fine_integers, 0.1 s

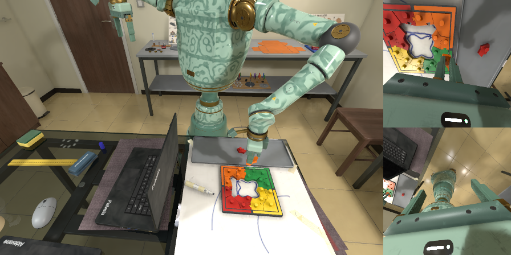R 386 -144 1207, 0 0 -100, 0 -100 0, 110. L 253 477 833, 1 0 -100, -84 -55 -1, 11. Base. Camera 734 708 1390, -49 -60 -63, -76 65 -3
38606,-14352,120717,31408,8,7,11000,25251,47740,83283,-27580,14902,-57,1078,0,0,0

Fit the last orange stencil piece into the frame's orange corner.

38609,-14374,120707,31408,8,2,11000,28086,48122,83271,-30080,8911,-20,663,13,-6,-2
